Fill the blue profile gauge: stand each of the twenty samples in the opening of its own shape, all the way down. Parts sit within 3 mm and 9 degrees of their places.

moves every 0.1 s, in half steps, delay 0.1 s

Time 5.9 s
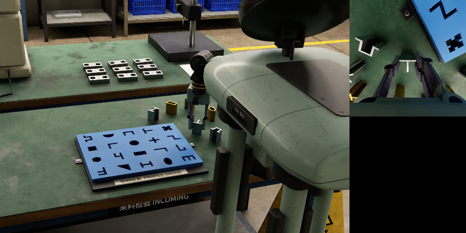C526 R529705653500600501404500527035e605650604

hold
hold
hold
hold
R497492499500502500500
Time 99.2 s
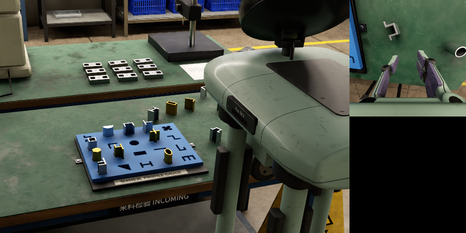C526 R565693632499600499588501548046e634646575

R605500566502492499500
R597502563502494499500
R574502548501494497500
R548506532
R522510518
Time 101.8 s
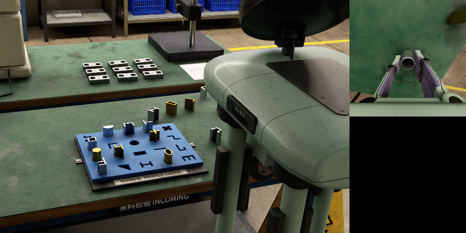C526 R594705651500600500583500555030e637652572

hold
hold
hold
R495492498
R484478495
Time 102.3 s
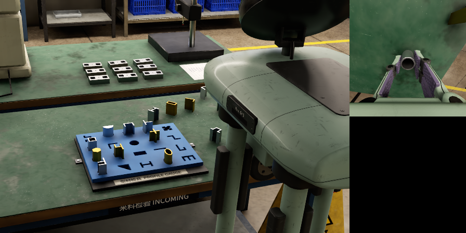C526 R594705651500600500583500555030e637652572

R457452490500502500500
R432428485
R404416479500502500500
R385420473
R380444471500502500500
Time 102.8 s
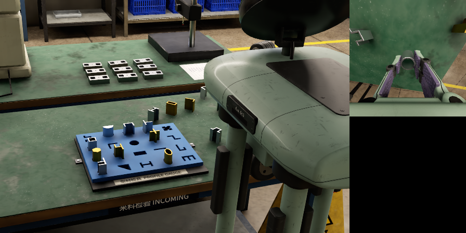C526 R577689647501600500584499554030e633644576

R377468470
R376488471498502501500
R378498472499502503500
R376500471499502503500
R378500472501502502500e433490554
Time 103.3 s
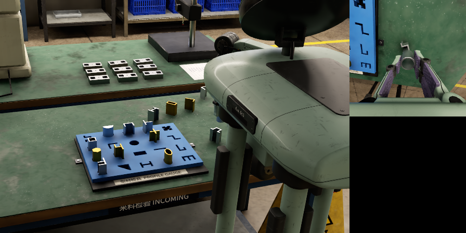C526 R545683639501600500585500553030e621635588

R376500471500504500500e425490556
R380502471
R377500470
R378500472501502502500
R376500473
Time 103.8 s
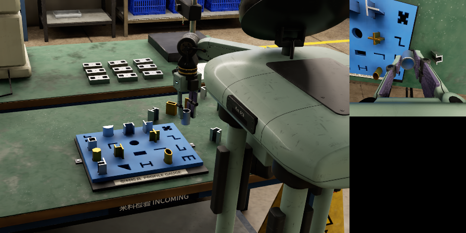C526 R513683631501600500586499551030e600632602

R378500472501502502500
R377502470501502502500
R383508472501502502500
R398524475501502502500
R419540483501502502500
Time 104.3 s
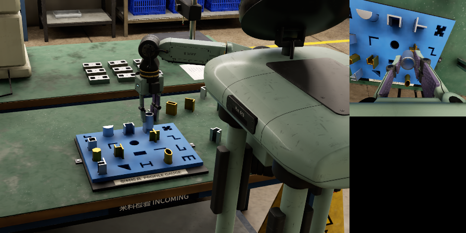C526 R481685623501600500587499549030e573629610

R450554490
R477556494
R495542498
R500524500
hold
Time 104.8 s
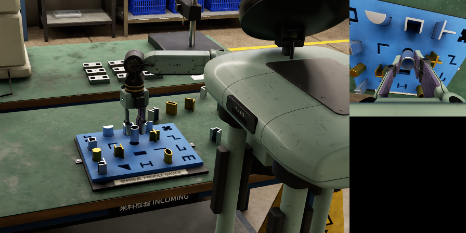C526 R472697621500600500588500548030e562634613

hold
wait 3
R501500502
R499502503497500499500
R499506503
hold
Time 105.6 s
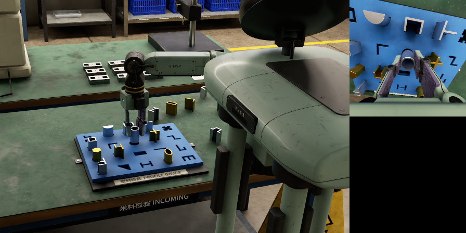C526 R472697622500600500588500548030e562635613

R501508502
R500508500
R500510500
R500510500
R500512500
